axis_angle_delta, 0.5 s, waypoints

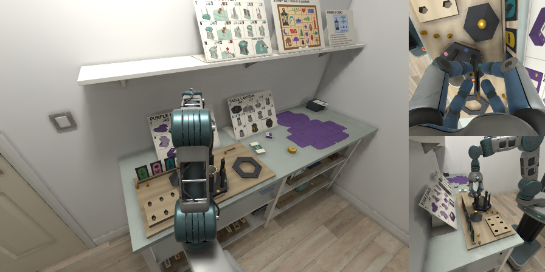R 523 -257 209, -1 1 -100, 38 -93 -1, 28, tips 0 -23 157, 24 0 158, 0 24 157, -23 0 158. Base. Camera 8 107 752, 63 -52 -58, -64 -77 0

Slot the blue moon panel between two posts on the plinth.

position: 4.7 -3.0 -1.6; rotation: 0.00 -0.01 1.00 49.2; thumb: 0.0 0.0 0.0; index: 0.0 0.0 0.0; middle: 0.0 0.0 0.0; ring: 0.0 0.0 0.0
base: 0.0 0.0 0.0
